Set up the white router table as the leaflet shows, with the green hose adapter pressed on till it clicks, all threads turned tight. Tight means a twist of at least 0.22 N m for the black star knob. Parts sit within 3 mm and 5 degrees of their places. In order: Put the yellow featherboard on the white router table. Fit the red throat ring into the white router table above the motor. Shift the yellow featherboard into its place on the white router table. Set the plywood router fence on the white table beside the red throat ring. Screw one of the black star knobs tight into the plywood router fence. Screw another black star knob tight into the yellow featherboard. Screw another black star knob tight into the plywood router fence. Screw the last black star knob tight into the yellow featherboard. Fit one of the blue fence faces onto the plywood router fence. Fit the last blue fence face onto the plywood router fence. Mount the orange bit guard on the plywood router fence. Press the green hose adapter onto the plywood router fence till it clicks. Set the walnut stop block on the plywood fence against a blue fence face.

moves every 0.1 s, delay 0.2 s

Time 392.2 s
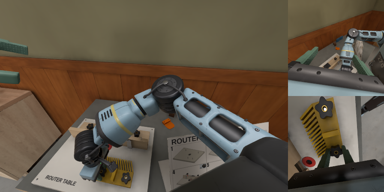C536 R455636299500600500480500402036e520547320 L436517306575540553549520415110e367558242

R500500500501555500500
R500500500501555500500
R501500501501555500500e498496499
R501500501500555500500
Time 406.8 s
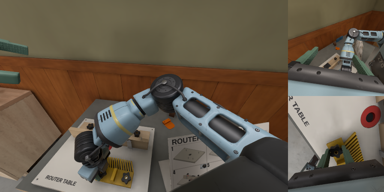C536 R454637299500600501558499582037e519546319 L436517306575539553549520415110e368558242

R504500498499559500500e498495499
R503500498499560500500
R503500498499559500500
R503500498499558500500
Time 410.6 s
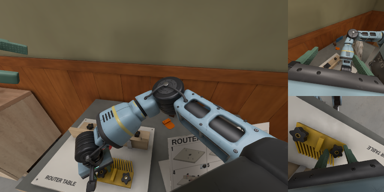C536 R455637299500600501424500435047e520549320 L436517305575540553549520415110e367558242

R500500500500442499500
R500500501500443500500
R500500500500461500500
R500500500500484500500
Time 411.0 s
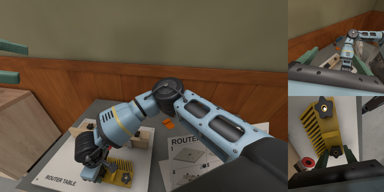C536 R455637299500600500502500400047e521550320 L436517306575540553549520415110e367558242

hold
hold
R500500500500525500487e498496499
R500500500500550500500
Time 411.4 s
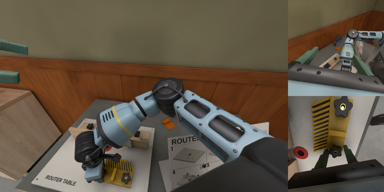C536 R455637299500600500516500401047e521550320 L436517306575540553549520415110e367558242

R500500500500559500500
R500500500500559500500
R500500500500559500500
R500500500500559500495
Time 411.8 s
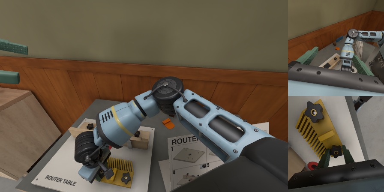C536 R455637299500600501440501420038e520549320 L436517306575540553549520415110e367558242

R501500501500559500500e499497500
R501500501500559500500
R501500501500559500500
R502500501500560500500
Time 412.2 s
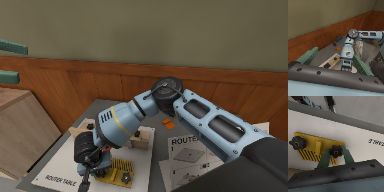C536 R455637298501600501400501496038e520548319 L436517305575540553549520415110e367558242

R502500501500560500500
R503500501500559500500e501496500
R503500501500559500500
R503500501500559500500
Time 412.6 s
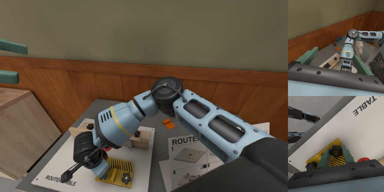C536 R454637298500600500434500575038e520548319 L437517305575539553549520415110e368558242

R504500500500559500500
R504500500500559500500
R504500500500558499500
R504500499500559499500e498495499
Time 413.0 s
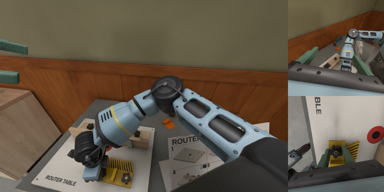C536 R454637299499600501517500599038e520548319 L436517306575539553549520415110e368558242

R504500499500559499500e498495499
R504500498499559499500e499497499
R504500498499559499500e500497499
R503500498499559500500
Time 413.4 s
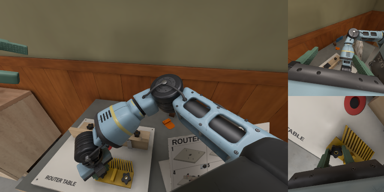C536 R454637299500600501587500549038e519546319 L436517305575540553549520415110e368558242

R503500498499559500500
R503500498499559500500
R502500498499558500500
R502500498499554501500
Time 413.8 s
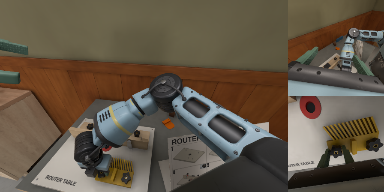C536 R455637299501600501593500462038e518546319 L436517306575540553549520415110e367558242

R501500498499534501500
R501500498500512500500
R501500498500502500500
hold
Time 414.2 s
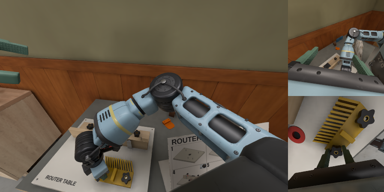C536 R455637299500600501561500421038e518545319 L436517306575540553549520415110e367558242

R500500500500500500500
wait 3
R500500499500477500510
R501500498500454500509
R501500498500445500500
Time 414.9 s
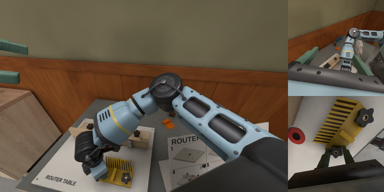C536 R455637299500600501564500423038e518546319 L436517306575540553549520415110e367558242

R500500500500443500500
R500500501500441500500
R500500501500441500500e500500500
R500500500500442500500
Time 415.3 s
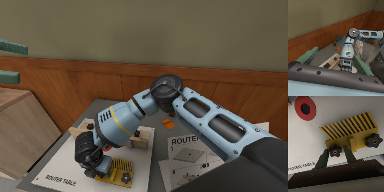C536 R455637299500600501600500497047e519547319 L436517306575540553549520415110e367558242

R500500500500441500500
R500500500500441500500
R500500500500441500500
R500500500500441500500
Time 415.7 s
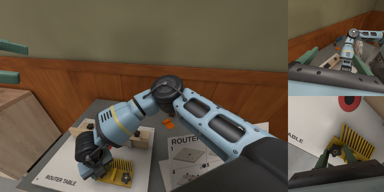C536 R455637299500600500566499575047e520548320 L436517306575540553549520415110e367558242

R500500500500441500500e499499500
R500500500500442500500
R500500499500441500500
R500500500500441500500
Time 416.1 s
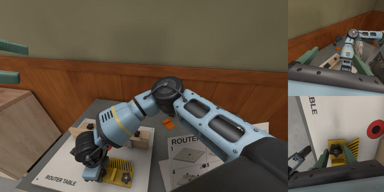C536 R455637299500600500483500599047e520548320 L436517306575540553549520415110e367558242

R500500500500441500500
R500500500500442500500e499499499
R500500500500442500500
R499500500500442500500
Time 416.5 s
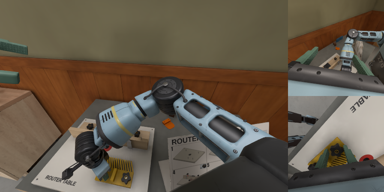C536 R455637299500600500413500549047e520549320 L436517306575540553549520415110e367558242

R500501500500441500500
R500500500500441500500
R500499500500441500500e499498500
R500500500500441500500
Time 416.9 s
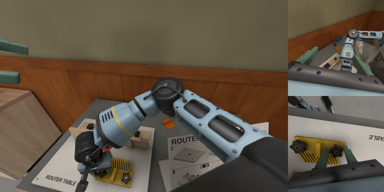C536 R455637299500600500407500463047e520550320 L436517306575540553549520415110e367558242

R500500500501441500500
R500500500501441500500
R500500500500443500500
R500500500500462500500
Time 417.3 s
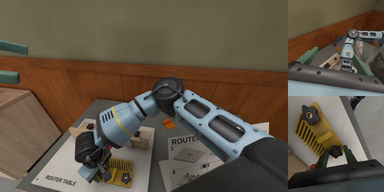C536 R455637299500600501470501404047e520549320 L436517306575540553549520415110e367558242

R500500500500485500500
hold
R500500500
R500500500500502500487
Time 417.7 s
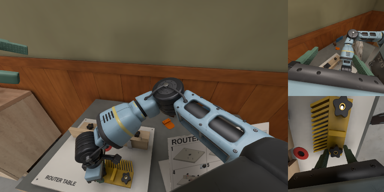C536 R455637299500600501516501401047e521550320 L436517306575540553549520415110e367558242

R500500500500519500500
R500500500500541500500e498497499
R500500499500553500500
R500500499499555500500
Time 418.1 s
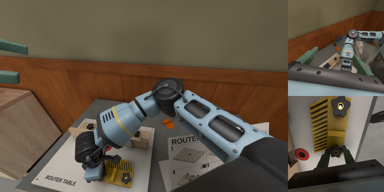C536 R455637299500600501495501400038e520549320 L436517306575540553549520415110e367558242

R500500500499556500494
R500500500500556500500
R501500500500556500500e500497500
R501500501500556501500
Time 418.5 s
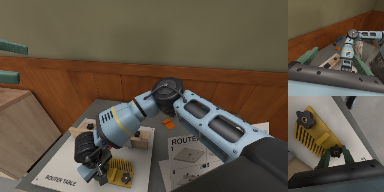C536 R455637299501600501423501436038e520550320 L436517306575540553549520415110e367558242

R501500501500555501500
R501500501500556501500
R502500501500556501500
R502500501500556501500e501497500
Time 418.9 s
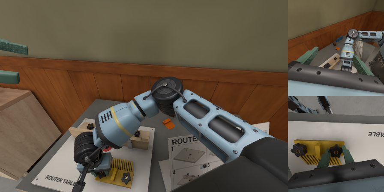C536 R455637299501600501401501515038e520549319 L436517305575539553549520415110e367558242

R503500501500555500500
R503500501500556500500
R503500501500556500500
R504500500500555500500
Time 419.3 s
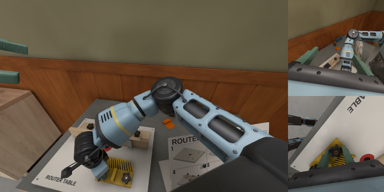C536 R454637299500600500445500584038e520549320 L436517306575539553549520415110e367558242

R504500500500556500500e499496500
R504500500500556499500
R503500499500557499500
R501500500500556500500
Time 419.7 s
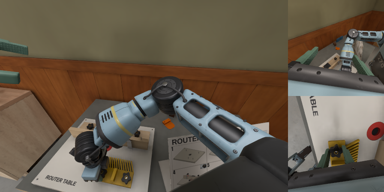C536 R455637299500600501525499597038e520548319 L436517306575540553549520415110e367558242

R500500501500545500500
R499500501500479500500
hold
R500500500500479500493
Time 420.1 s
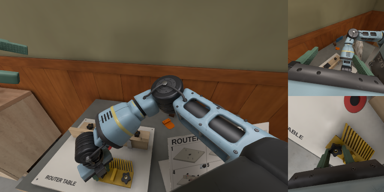C536 R455637299500600500577499564038e520548320 L436517306575539553549520415110e367558242

hold
hold
R501500500500514500500
R501500500500526500500
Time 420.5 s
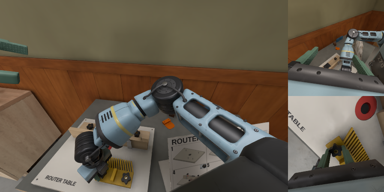C536 R455637299500600500555500583036e520548319 L436517306575540553549520415110e367558242

R501500500500522500500
R500500501
hold
hold
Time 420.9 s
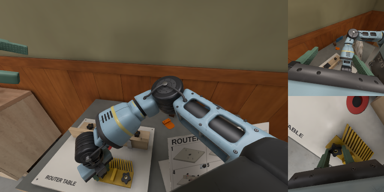C536 R455637298500600500573500568038e520548320 L436517306575540553549520415110e367558242

R500500502501502500516
hold
hold
hold
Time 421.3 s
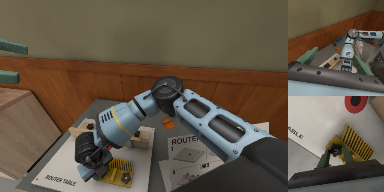C536 R455637299500600501574499567053e520548320 L436517306575540553549520415110e367558242

R500493499
R500480499
R500473500
R500473500e503481500
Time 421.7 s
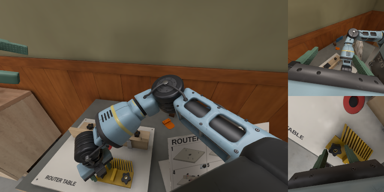C536 R455633299500600501575499567053e520546320 L436517306575540553549520415110e367558242

R501480500
hold
R500498500
hold
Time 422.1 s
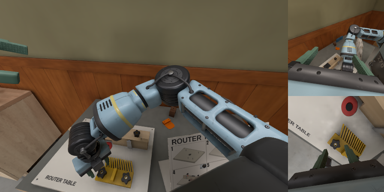C536 R455625299500600501575499567053e522540320 L436517306575539553549520415110e367558242

hold
R503487503500502500500
R508475509501505502500
R519475522503512506500
R530483534505518509500
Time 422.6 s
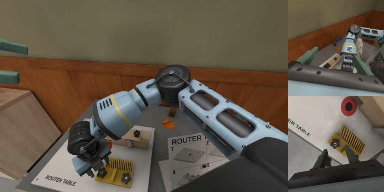C536 R456621300500600501576499565053e525536321 L436517305575539553549520415110e367558242

R536487541506522510500
R537489542506523511503
R538491542506523510500e554489505
R539492540505522508504e551492502
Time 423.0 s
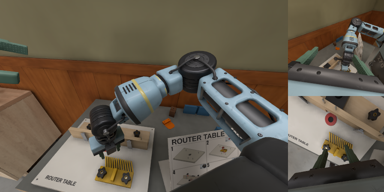C536 R469613314488599511591506541053e547529326 L436517306575539553549520415110e367558242

R540492540504522507500e550496499
R542495539503521506506e549501497
R543495538503521505500e546501494
R545499536501521503506e543504493
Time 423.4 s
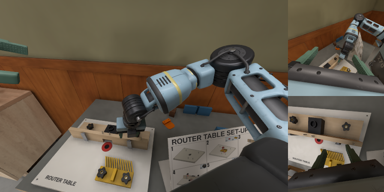C536 R487610332481595524598517510066e570527326 L436517306575539553549520415110e367558242

R545498536500521503500e541505491
R546498535500520502505e538505489
R548500534500520502500e535505487
R548500533500520502503
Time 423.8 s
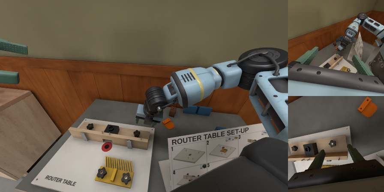C536 R508608347485594531595523479077e589529321 L437516305575539553549520415110e367558242

R549499531500521502500
R550500529501521503500
R550499528501521503500
R551499527501521503500
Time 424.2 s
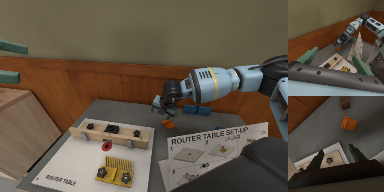C536 R530609361492594534583526451080e603534315 L436517306575540553549520415110e367558242

R552499526501521504500
R552500524500521504500
R553501523500522504500
R553501522500523504500
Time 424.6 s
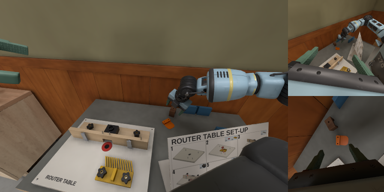C536 R553609372498593537562530427080e614538308 L436517306575539553549520415110e367558242

R553501521499523505500
R553502520498523506500
R555503520497524507500
R553503518496525507500e504503496
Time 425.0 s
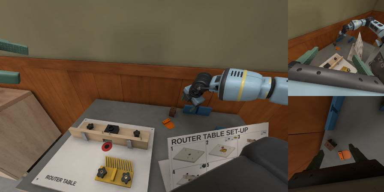C536 R576609381504593535531533411080e621542302 L436517306575539553549520415110e367558242

R550503517497524507500
R544504515497520506500
R529509510498513504500
R514514505499507502500
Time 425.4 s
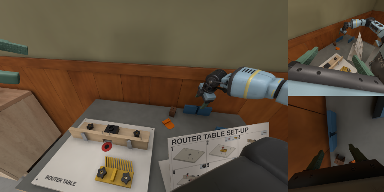C536 R600611388505596529493529405080e621544301 L436517305575540553549520415110e367558242

R505510502
hold
hold
hold
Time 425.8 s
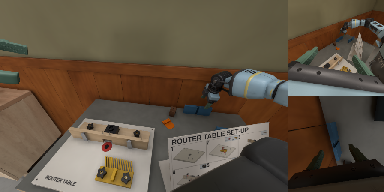C536 R606615389505596527483527405080e621545302 L436517305575540553549520415110e367558242

hold
R499500500
hold
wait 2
R501510504496501500489e489498511
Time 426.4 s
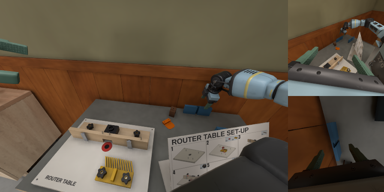C536 R606615389505596527483527405080e621545302 L436517305575540553549520415110e367558242

R501521508492502501484
R500525510492502502500
R500525508494502501500
R501523506497501501500
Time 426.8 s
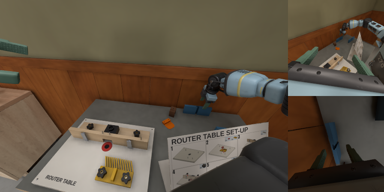C536 R606622392504598518481519404064e614546309 L436517306575540553549520415110e367558242

R501520504
R501518503500500500500
R500514503
R500508502
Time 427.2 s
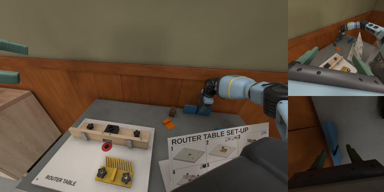C536 R606631394503599515480516403064e608551314 L436517306575540553549520415110e367558242

hold
hold
R500500499500500500460
R500500500500500500460
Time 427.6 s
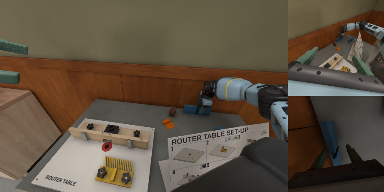C536 R606633395503599515480516403064e607552314 L436517306575540553549520415110e367558242

R500500500500500500460
R500500500500500500468
hold
hold
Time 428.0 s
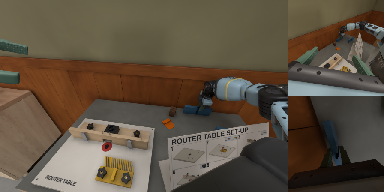C536 R606633395503599515480516403017e607552314 L436517306575540553549520415110e367558242

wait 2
R498485499501498499500
R493470496501494498500
R481464490503487496500
R470467484505479494500
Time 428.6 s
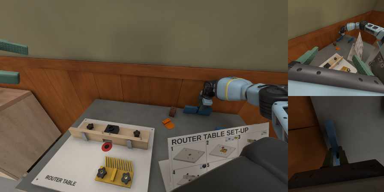C536 R605629394504599516483517403017e610549312 L436517306575540553549520415110e367558242

R463468481507474493500
R459468479507471492500e516486484
R455470477506469491500e510488489
R452473476505467491500e506492493
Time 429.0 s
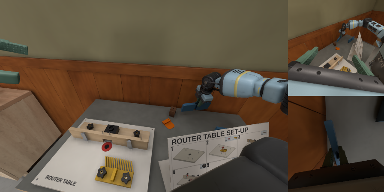C536 R592614388506596526517525405017e618542305 L436517306575539553549520415110e367558242

R450478475504466492500e502493497
R449485473503465492500e496491502
R448491473501465491500
R448497472500465491500
